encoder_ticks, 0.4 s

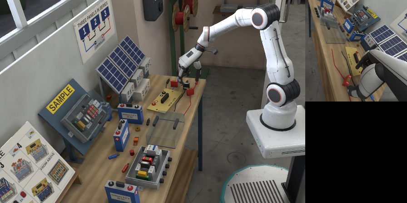R joints 59 19 106 28 63 -119, 445 -386 102, 0 -1 -100, 96 27 0, 48, tips 21 19 176, 21 114 178, 9 62 105, -14 57 93, -30 56 84. Torso joints 510. Base. Camera 660 1188 1102, 1 -81 -58, -99 5 -9
2721,2260,3251,2369,2767,694,48,21,19,176,21,114,178,9,62,105,-14,57,93,-30,56,84,510,0,0,2048

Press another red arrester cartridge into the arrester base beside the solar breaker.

2724,2288,3254,2387,2740,672,48,21,19,176,21,114,178,9,62,105,-14,57,93,-30,56,84,510,0,0,2048
